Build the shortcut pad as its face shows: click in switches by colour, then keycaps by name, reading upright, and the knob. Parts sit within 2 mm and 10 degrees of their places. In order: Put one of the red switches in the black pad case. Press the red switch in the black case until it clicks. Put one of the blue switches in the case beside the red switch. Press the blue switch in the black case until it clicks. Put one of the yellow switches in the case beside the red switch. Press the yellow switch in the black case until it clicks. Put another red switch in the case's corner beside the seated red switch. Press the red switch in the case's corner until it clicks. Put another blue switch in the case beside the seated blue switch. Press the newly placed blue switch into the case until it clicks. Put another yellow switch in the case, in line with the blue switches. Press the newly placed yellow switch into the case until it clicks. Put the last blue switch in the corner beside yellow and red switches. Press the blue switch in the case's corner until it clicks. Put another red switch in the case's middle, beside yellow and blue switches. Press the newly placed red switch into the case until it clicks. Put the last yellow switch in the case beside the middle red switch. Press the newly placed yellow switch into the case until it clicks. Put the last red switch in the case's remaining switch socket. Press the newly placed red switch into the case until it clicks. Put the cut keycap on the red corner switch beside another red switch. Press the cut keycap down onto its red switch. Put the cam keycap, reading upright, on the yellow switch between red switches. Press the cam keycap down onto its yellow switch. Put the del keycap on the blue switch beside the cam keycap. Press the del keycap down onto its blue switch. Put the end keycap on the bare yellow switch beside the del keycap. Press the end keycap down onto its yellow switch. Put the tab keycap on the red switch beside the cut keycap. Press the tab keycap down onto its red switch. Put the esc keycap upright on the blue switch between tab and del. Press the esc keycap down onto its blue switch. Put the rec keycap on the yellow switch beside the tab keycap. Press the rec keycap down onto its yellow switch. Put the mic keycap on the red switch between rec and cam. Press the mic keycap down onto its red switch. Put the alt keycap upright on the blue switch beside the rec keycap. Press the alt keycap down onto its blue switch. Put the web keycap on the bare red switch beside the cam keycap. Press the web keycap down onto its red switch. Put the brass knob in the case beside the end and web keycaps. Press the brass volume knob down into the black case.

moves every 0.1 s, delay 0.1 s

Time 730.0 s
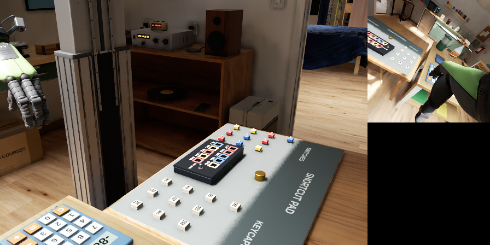C522 R423557407500600500578500438096t515488623i521606624m504606625r487607622e366452446

hold
B500500504
B500500513
B500500526
R502499500 B500500539
B500500550
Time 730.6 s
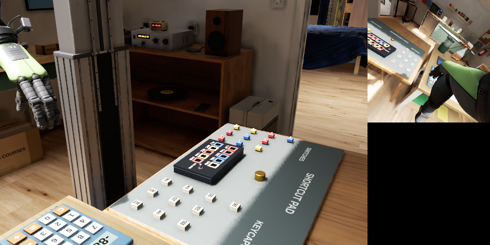C522 R430557406500600500581500442096t515488623i521606624m504606625r487607622e369452443

B500500560
B500500567
B500500572
B500500575
B500500576
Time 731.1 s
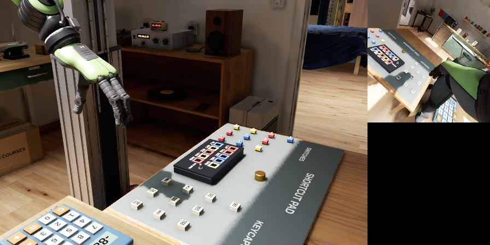C522 R464557407500600500593500463096t515488623i521606624m504606625r487607622e395451429

R501500501 B500500575
B500500571
B500500565
B500500557
B500500547
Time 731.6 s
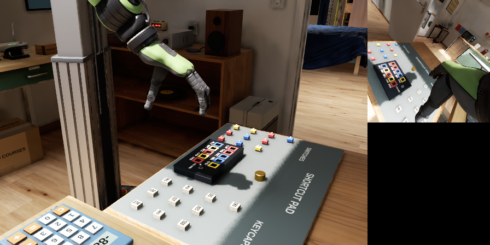C522 R500557419500600500599500489096t515488623i521606624m504606625r487607622e427452421

R499500500 B500500536
R499500499 B500500524
B500500511
R499500499 B498500506
B494500513
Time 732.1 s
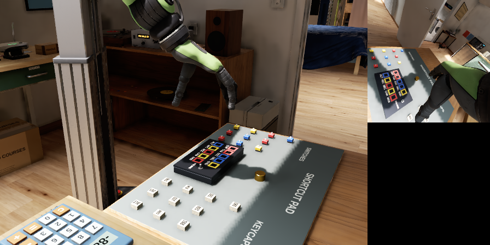C522 R512557425500600500600500499096t515488623i521606624m504606625r487607622e442451420

B488500525
R500499501 B483499537
R500499502 B478499548
B474499556
B470498563
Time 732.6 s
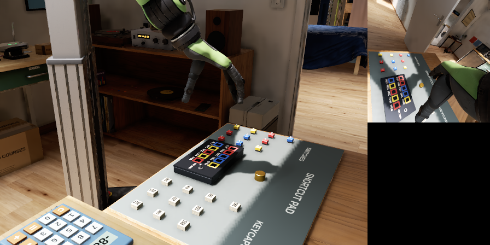C522 R518557435500600500599500512096t515488623i521606624m504606625r487607622e449452421

B467498571
B465498574
B464498576
B464497578
B465497578
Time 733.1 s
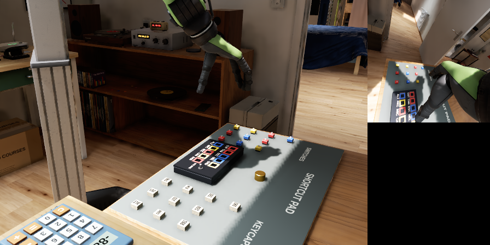C522 R526557457500600500592500538096t515488623i521606624m504606625r487607622e463452425

B466497574
B467498569
B470498563
B474498556
B478498548
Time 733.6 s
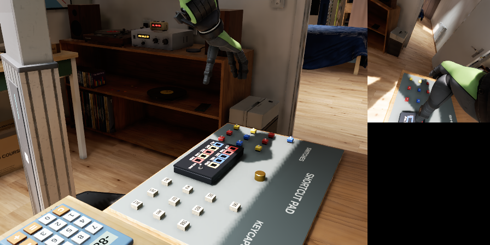C522 R529557481500600500579500561096t515488623i521606624m504606625r487607622e476452433

B482499537
B488499525
B493499514
R500501499
hold
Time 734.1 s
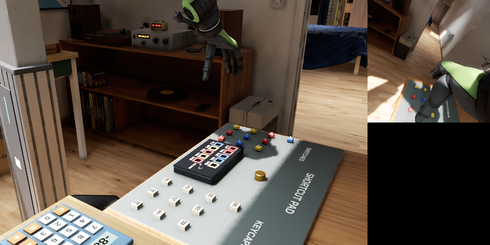C522 R527557490500600500572500569096t515488623i521606624m504606625r487607622e482452438

hold
hold
hold
hold
B500500500
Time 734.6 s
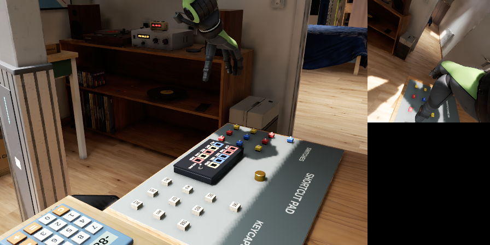C522 R528557490500600500572500569096t515488623i521606624m504606625r487607622e481452438

Ri498500500m500487500r500495501
Ri496500500m500461491r500472499
Ri495500500m501444468r501440477
Rm502455454r502443452
Ri498500500m502479461r506470452
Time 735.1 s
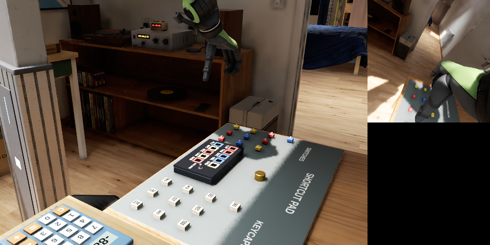C522 R528557490500600500572500569077t515488623i517605624m505555604r485556609e481452438

Rr502493470
Rr500499489
Rr500500495
R500500500500503500500t500506502i500494502
R502502501501510500500t500512501i500489501
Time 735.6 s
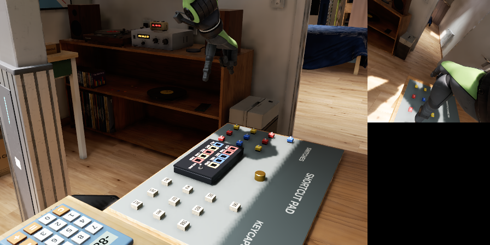C522 R528557490500600500572500569072t515488623i515605624m506544575r490540567e481452438

R504503502503515499500t500511501i500488501
R505503502503518499500t500511500i500489500
R505503502503518499500t500510500i500488500
R504504502503518499500t500511500i500488500
R505504503503518499500t500511500i500489500
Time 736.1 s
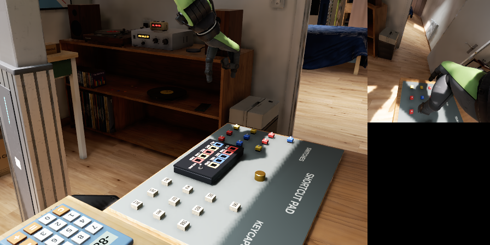C522 R530559491501600505589497545044t515506625i515585626m506544575r490541566e476458437

R505503503503518499500t500510500i500488500
R505503502502518499500t500510500i500488500
R505504502502518500500t500509500i500495500
R505504503503518500500t500509500i500494500
R505503503503518500500t501508498i501489497m500500499r500500499
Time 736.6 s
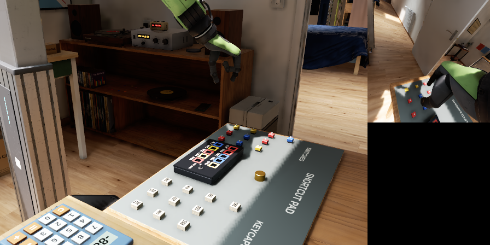C522 R533561492505600509599494512021t515521625i516570626m506544575r490541566e469469438

R505503503502517500500t500501500i500498500r500499500
R505504503502517500500t500507498i500493498
R505504502503518500500t502526491i503477491m500500498r500500498
R506503502503518500500t499500500i500501500m500500501r500501500
R506503502502518501500t499492502i498511503
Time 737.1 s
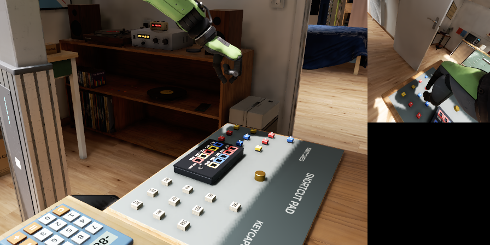C522 R536563494508599512597495478000t516540620i517551621m507544573r490540565e464480443

R505503502502518501500t499489504r500500501
R505503502502518501500
R505503502502518501500
R505502502502515501500
R503501501501508500500
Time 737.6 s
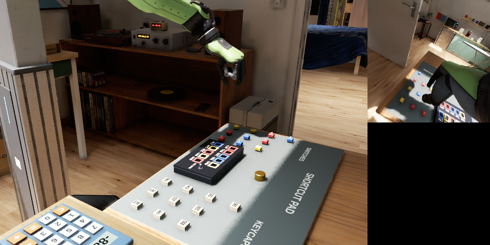C522 R538565495510599513585498447012t515528625i515566625m507544575r490540566e463490451

hold
hold
hold
R500502501
R500508501e500508500
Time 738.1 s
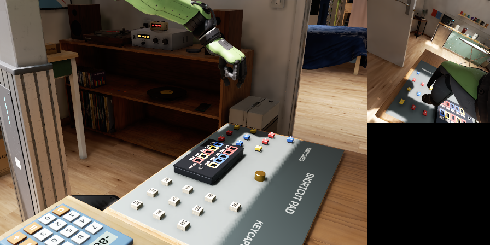C522 R539565495511599513582499443012t515528625i515566625m507544575r490540566e463491453

R499515500e500516499
R499521500e500521499
R500526500e499524502
R500528501e499526503
R500526501e499524502
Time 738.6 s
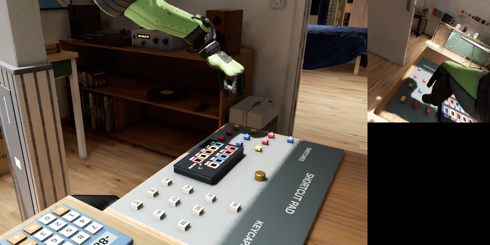C522 R539576495510599513582499443012t515528625i515566625m507544575r490540566e463500454

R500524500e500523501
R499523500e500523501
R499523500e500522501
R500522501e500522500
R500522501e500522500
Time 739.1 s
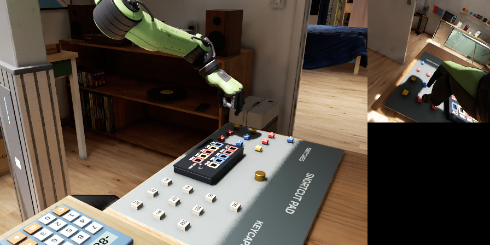C522 R539589495510599513582499443012t515528625i515566625m507544575r490540566e463513454

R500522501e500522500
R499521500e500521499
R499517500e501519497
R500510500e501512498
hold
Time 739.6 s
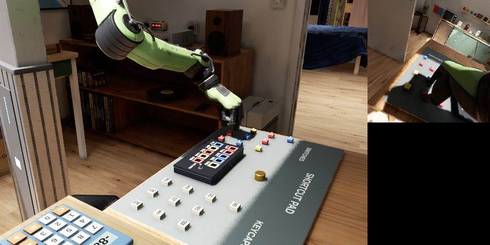C522 R539599495511599513582499443012t515528625i515566625m507544575r490540566e463525454

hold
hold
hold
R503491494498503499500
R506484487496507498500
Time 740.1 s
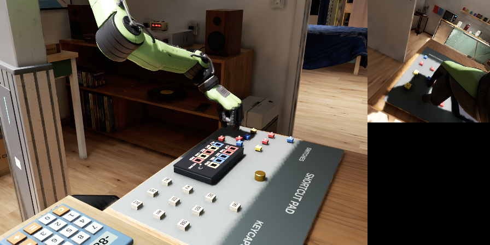C522 R539599495511599513582498443012t515528625i515566625m507544575r490540566e463526453

R510490479495509498500
R513501474495509499500
R511510479497508501500
R506513489499506502500
R502509496500503501500
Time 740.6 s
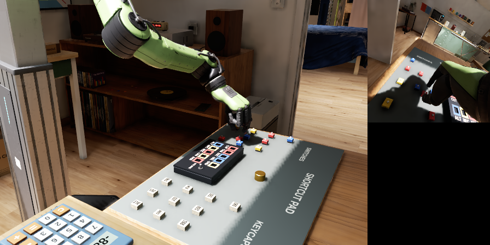C522 R544599484513599504572493431012t515528625i515566625m507544575r490540566e467524453

hold
hold
hold
hold
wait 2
R501508500501500501500t500506500i500496501
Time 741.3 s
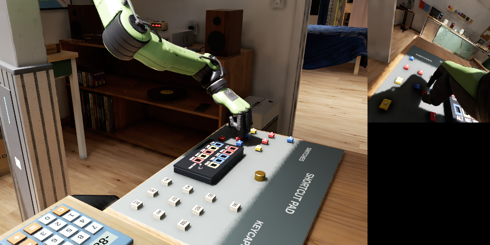C522 R544600483513599504571493430012t515528625i515566625m507544575r490540566e467526455

R502515499501500502500
R501512500t500506500i501494500
Rt500505500i501492500
Rt500502499i501497499
Rt500505498i501493497m500500499r500500499
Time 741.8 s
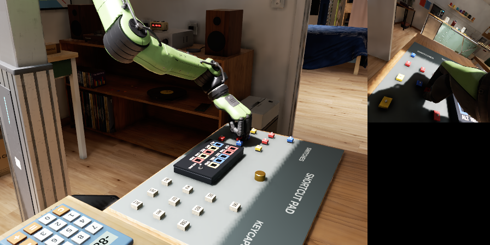C522 R545604483511599505572495430004t515534625i515561627m507544575r490540566e467528457

Rt501508497i501491496m500500497r500500497
R500498500i501492498
R500491500500499498500m500500497r500500497
R499482498500497496500i501493498m500500497r500500497
R495473490498496495500m500500497r500500497
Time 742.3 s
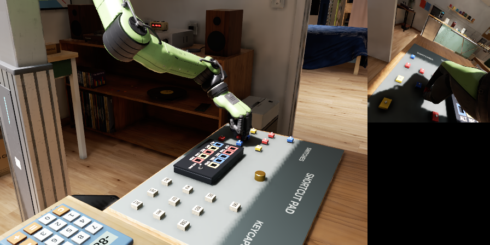C522 R545602483513599505572494431003t515534624i516560626m507544571r490541562e467527456

R491470481497495494500
R486480471498494496500m500500497r500501497
R482492462498495499500
R481499458498496502500m500500497
R483501459499496503500
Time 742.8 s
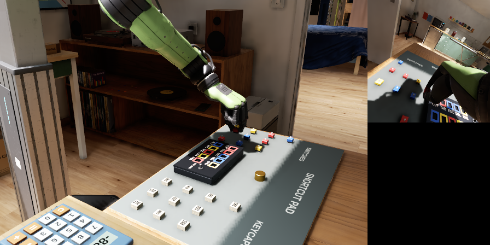C522 R538591468519598502578486439003t515534624i516560626m507544567r490541558e470505439

R485505465500497504500
R487509471500498505500
R491513481502498504500
R495514491504498503500
R498509497
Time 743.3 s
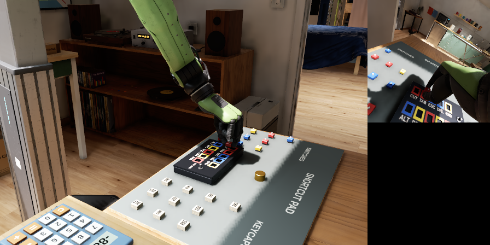C522 R532596453511599505582494443003t515534624i516560626m507544566r490542558e475490435

R499503499
hold
R500500500500500500500
hold
hold
R500501501
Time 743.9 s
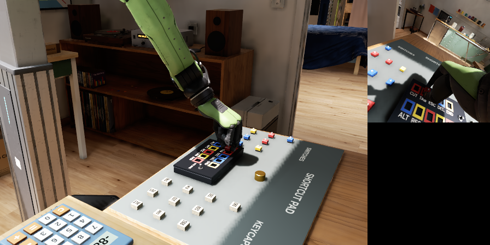C522 R532597453510599507582495443003t515534624i516560626m507544566r490542558e473492435

R500502501
R500503500500501500500
R500503500
hold
hold
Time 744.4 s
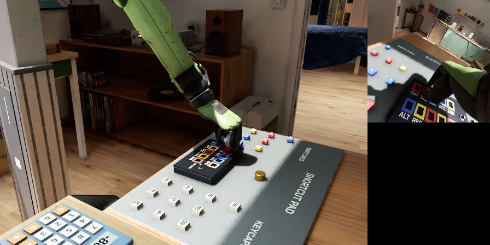C522 R532599453510599507582495442003t515534624i516560626m507544566r490542558e471494435

hold
Rt501504499i501496499
Rt500501500i500499500
Rt500498500i500501500
Rt500497500i500503500
Rt500496500i499504500
Rt500496500i499505500m500500502r500499502
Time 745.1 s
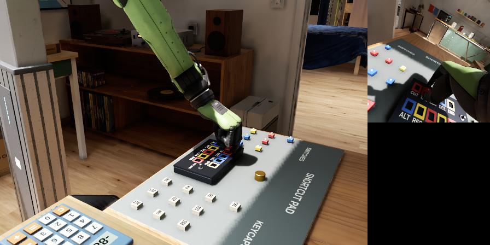C522 R532599453510599507582495442007t515532624i516562626m507544566r490542558e471495435

Rm500498504r500499505
Ri500501500m500498504r500499506
Rm500499504r500500505
Rr500500503
R500498500m499500502
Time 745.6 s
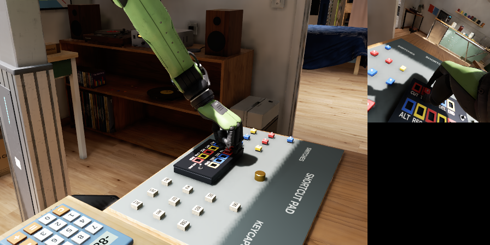C522 R532599453510599507582495442011t515528624i515566626m507542570r490540564e471495435

R500494500m499500502r500500501
R497491502m500501502
R493490505
R491493506m500501501
R491498506499500501500m500501501
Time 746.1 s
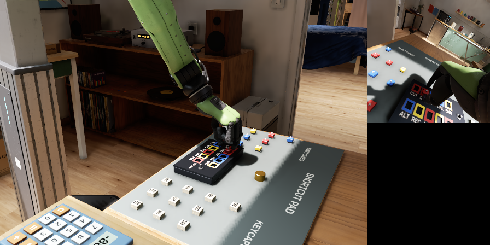C522 R531595454510599507582495442012t515528624i515566626m507543573r490540566e475489435

R493503504
R496507501
R498509498
R498510498501500501500
R498512498i500501500
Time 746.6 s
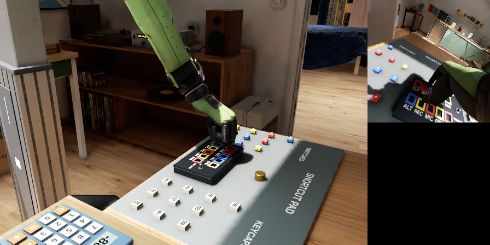C522 R528596455510599505581495442012t515528624i515566626m507544574r490540566e473491434

R498512498
R497511498
hold
Ri499502501
R496506498
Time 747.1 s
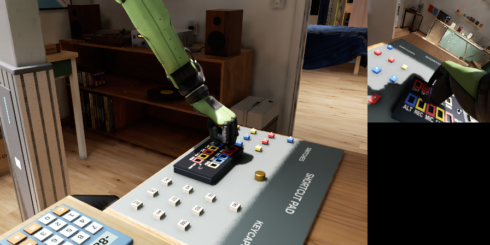C522 R528597455510599505581495442012t515528624i515565624m507544574r490540566e472493434

R496499498i499503502
R500491500499500500500
R506483504495501497500
R516483511494500495500i500499500
R530490517495499494500i500498499
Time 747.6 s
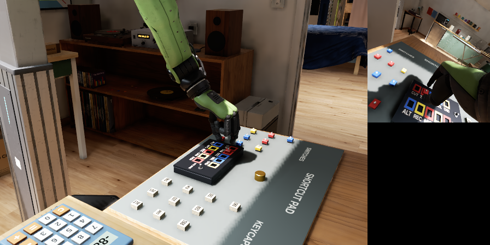C522 R531592456513599501581490442013t515528624i515568626m507544574r490540566e477488435

R540498519496499495500
R544501521497500496500
R546500522498500497500
R547499523498500498500
R546498522498500499500
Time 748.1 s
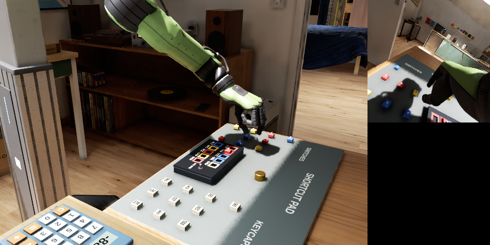C522 R553591467520598495580481444012t515528624i515566625m507544574r490540566e473508442

R546498522498501501500
R546499521499501502500
R546500520500500503500
R540503517501500504500
R531510513502500505500
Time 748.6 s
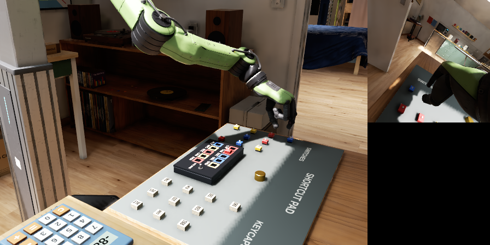C522 R577592479516598493581483443012t515528624i515566625m507544574r490540566e482524466

R520515507502500505500
R510517503502499504500
R503513500
R500505499501500501500
R499501499
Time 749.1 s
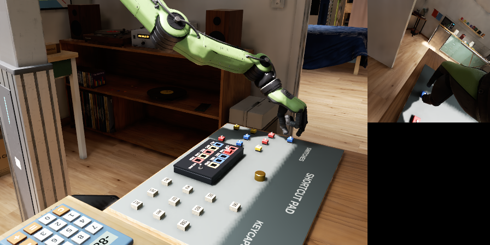C522 R584600482509600496582491443012t515528624i515566625m507544574r490540566e492526483

hold
hold
R499508500501500500500t500505500i501495500
R499515500502499501500
R499512500t500505500i501495500
Rt500505500i500495500
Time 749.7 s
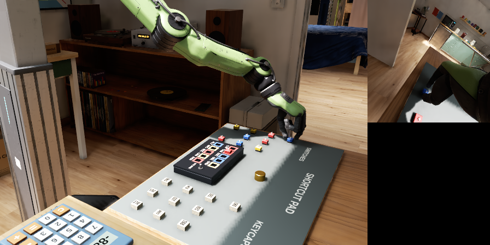C522 R584603482508600498582493443007t515531624i516562625m507544574r490540566e493526486

R499500500t500501500i500498500
Rt500504498i500495498m500500499
Rt500507497i501493497m500500497r500500497
R500499500t501507498
R500490500499500498500t501508498i501493498m500500497r500500497
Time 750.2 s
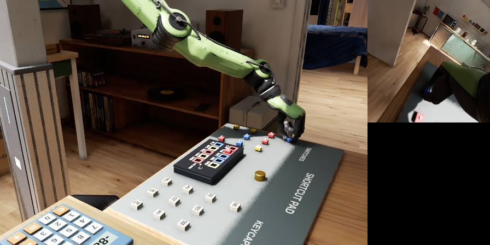C522 R584604482508600498582493444004t515533624i516560625m507544573r490540565e493526487

R499480499498500496500m500500497r500500497
R494474496497500495500m500500497
R487474493497501495500m500500497r500500497
R476481487497501495500
R465490480497500496500m500500497r500501498
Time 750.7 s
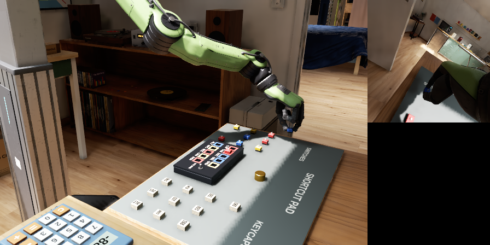C522 R581594480514599494581485444004t515533624i516560625m507544568r490540560e487526474

R459497476498499497500
R458500475499499498500
R457501474m500500499r499501499
R457502474
R457502474
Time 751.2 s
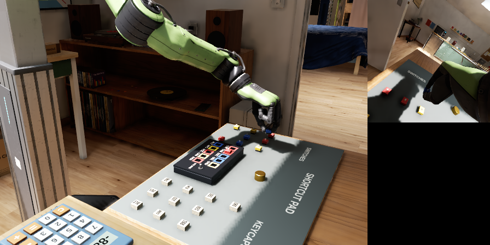C522 R560591467520598491581478445004t515533624i516560625m507544565r490542558e475515449

R458502474501500502500
R458502474501500504500
R458503474501500505500
R463506476501501506500
R469509480502502506500
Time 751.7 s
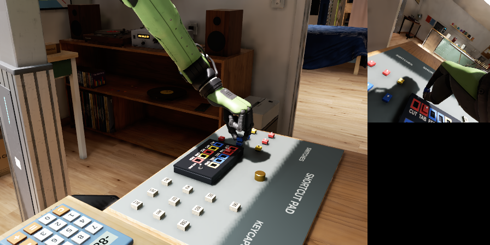C522 R538591453515599493582483445004t515533624i516560625m507544565r489542557e475492436

R480514487504501505500
R490516492505500504500
R495511496
hold
hold
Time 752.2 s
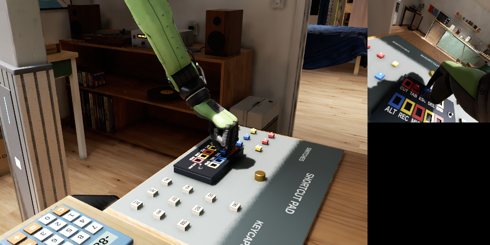C522 R528597447508600499582493443004t515533624i516560625m507544565r489542557e473490434

hold
hold
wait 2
R500500500
R500501500
R500503500
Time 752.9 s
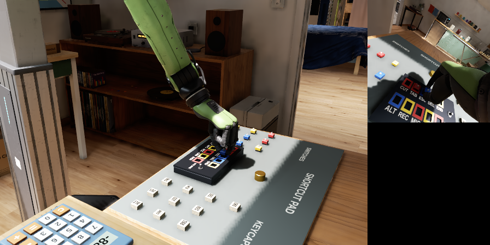C522 R528597447508600498582493443004t515533624i516560625m507544565r489542557e472491434

R500504500
R501503500501500500500
R500501501
hold
hold
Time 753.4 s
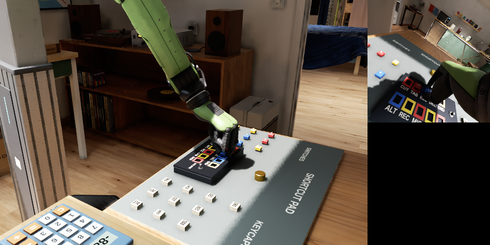C522 R528599447508600499582493443004t515533624i516560625m507544565r489542557e471493434

Rt500506499i501495499
Rt500502500i500498500
R500500500t500499500i500501500
Rt500498500i500502500
Rt500496500i500503500
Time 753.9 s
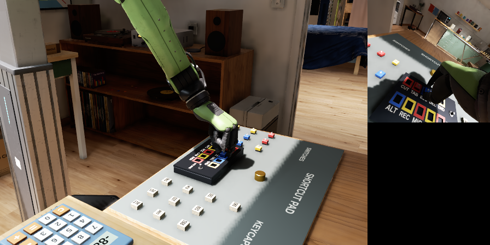C522 R528599447508600499582493443005t515533624i515561626m507544565r489542557e471493434

Rt500496500i499503500
Rt500496500
hold
Rt500497500
hold
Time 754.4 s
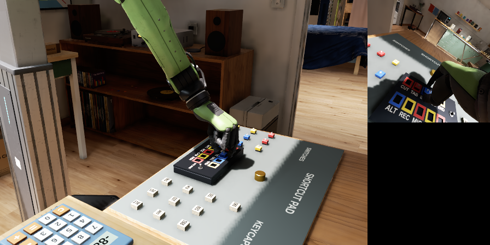C522 R528599447508600499582493443011t515529624i515565626m507544565r489542557e471493434

R500499500
R500496500i500500499
R499492500m500500502r500499502
R496490503t500501500i500501500m500501504r500499505
R492491506m499500504r500499506
R491496508m499500504r501499505
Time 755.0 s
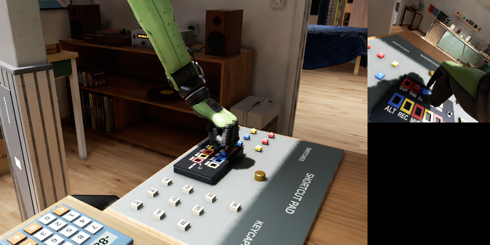C522 R527596447508600499582493443013t515527624i515565625m507544567r489541560e475488434

R491501506500501501500r501499503
R494505502m500500502r500500502
R497508500m500500502
R499510499500500501500m500500502r500500501
R498511498i500501500m500500502
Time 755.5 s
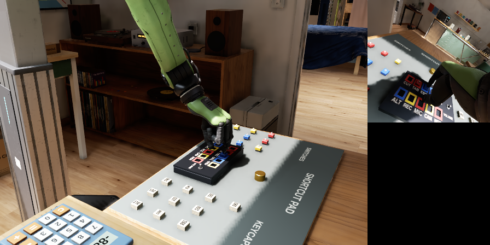C522 R524596450507600499581494442012t515528624i515566625m506544571r490540565e473489434

R498512498m500500502
Ri500500501m500500502
hold
hold
R496503499
